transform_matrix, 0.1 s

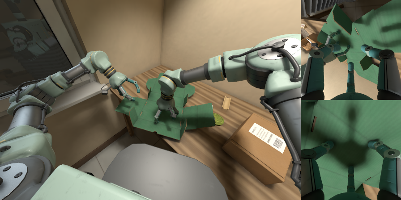R 468 53 18, 0 1 -100, -4 100 1, 95, tips 0 -56 147, 48 28 147, -47 28 147. L 473 236 121, -1 -65 -76, 6 76 -65, 59, tips 0 37 147, 33 -19 146, -33 -19 147. Base. Camera 104 26 495, 68 20 -70, 29 -96 0
right matrix: -0.999 -0.040 0.001 0.468 -0.040 0.999 0.011 0.053 -0.001 0.011 -1.000 0.018; gripper: 0.095; thumb: 0.000 -0.056 0.147; index: 0.048 0.028 0.147; middle: -0.047 0.028 0.147
left matrix: -0.998 0.057 -0.014 0.473 0.053 0.756 -0.652 0.236 -0.027 -0.652 -0.758 0.121; gripper: 0.059; thumb: 0.000 0.037 0.147; index: 0.033 -0.019 0.146; middle: -0.033 -0.019 0.147
base: 0.000 0.000 0.000

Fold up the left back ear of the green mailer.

right matrix: -0.999 -0.039 -0.002 0.468 -0.039 0.999 0.009 0.053 0.001 0.009 -1.000 0.017; gripper: 0.096; thumb: 0.000 -0.055 0.147; middle: -0.049 0.028 0.147
left matrix: -0.996 0.071 -0.057 0.414 0.091 0.740 -0.667 0.237 -0.005 -0.669 -0.743 0.103; thumb: 0.000 0.038 0.147; middle: -0.032 -0.019 0.146
base: 0.000 0.000 -0.001
